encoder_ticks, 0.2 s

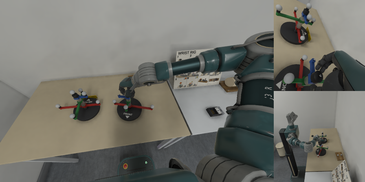R joints 107 43 -116 125 -115 42 -133, 451 -5 190, 0 0 -100, 67 74 0, 37, tips 14 20 124, 24 72 125, 6 73 125, -10 40 66, -21 39 59. Torso joints 796. Base. Head -8 52. Camera 128 -14 630, 61 -8 -79, -14 -99 0
3268,2539,732,3474,739,2531,531,37,14,20,124,24,72,125,6,73,125,-10,40,66,-21,39,59,796,0,0,2048,1957,2639

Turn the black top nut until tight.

3268,2539,731,3474,741,2531,530,30,15,25,124,24,67,125,6,68,125,-10,40,66,-22,39,59,796,0,0,2048,1958,2639
